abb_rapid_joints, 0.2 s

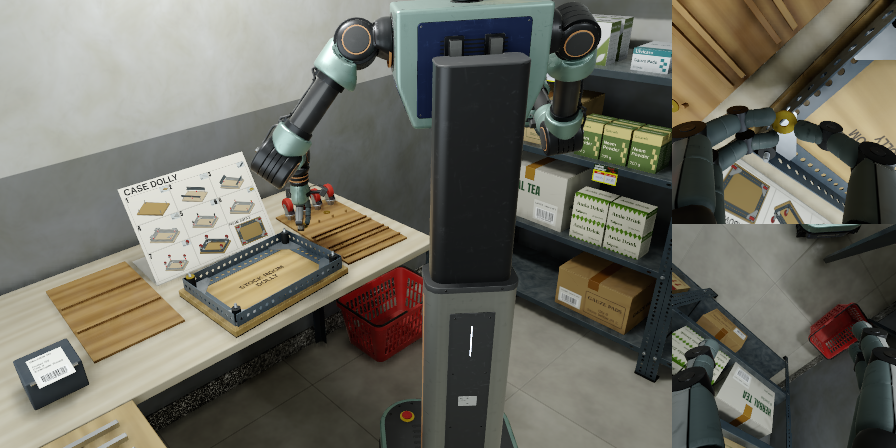R joints 20 10 90 10 -109 -90, 514 -300 221, 0 0 -100, 0 100 0, 126, tips 0 -75 146, 12 74 147, -12 74 147. L joints -21 38 101 36 -77 2, 311 418 93, 0 0 -100, -100 9 0, 14, tips 0 18 130, 12 -15 131, -12 -12 131. Torso joints 917. Base. Camera -1234 261 895, 89 3 -46, 1 -100 -6
T_ROB_R: MoveAbsJ [19.7,10.2,89.6,10.3,-109.3,-90.1], vmax, fine, tool0;
T_ROB_R: g_MoveTo 126.1;
T_ROB_R: Set_thumb [0.0,-74.9,145.6];
T_ROB_R: Set_index [11.5,73.7,146.7];
T_ROB_R: Set_middle [-11.5,73.7,146.7];
T_ROB_L: MoveAbsJ [-21.4,38.3,100.7,36.3,-77.0,1.8], vmax, fine, tool0;
T_ROB_L: g_MoveTo 13.9;
T_ROB_L: Set_thumb [0.0,17.5,129.7];
T_ROB_L: Set_index [11.5,-15.3,130.8];
T_ROB_L: Set_middle [-11.5,-11.6,130.9];
Set_torso [917.4];
Set_base [0.0,0.0,0.0];

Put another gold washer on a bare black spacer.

T_ROB_R: MoveAbsJ [19.0,10.1,91.3,10.0,-110.0,-89.8], vmax, fine, tool0;
T_ROB_R: Set_index [11.5,73.6,146.8];
T_ROB_R: Set_middle [-11.5,73.6,146.8];
T_ROB_L: MoveAbsJ [-22.4,39.2,101.1,37.1,-76.0,2.2], vmax, fine, tool0;
T_ROB_L: g_MoveTo 0.0;
T_ROB_L: Set_thumb [0.0,14.2,127.8];
T_ROB_L: Set_index [11.5,-12.9,129.4];
T_ROB_L: Set_middle [-11.5,-9.6,129.9];
Set_base [-15.0,10.9,0.1];
